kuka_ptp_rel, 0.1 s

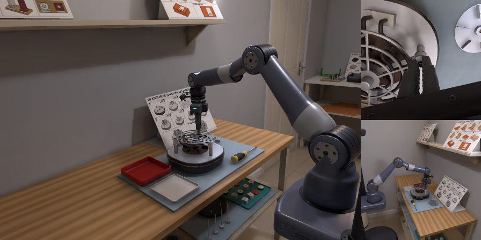R joints 7 53 50 0 77 -33, 652 -74 152, 1 -1 -100, 44 -90 1, 8. Torso joints 539. Base. Camera -108 803 571, 67 -67 -31, -72 -69 -5

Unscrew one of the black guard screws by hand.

PTP_REL {A1 -0.02, A2 0.18, A3 -0.33, A4 0.06, A5 0.17, A6 -12.81}
GRIP(0.4)
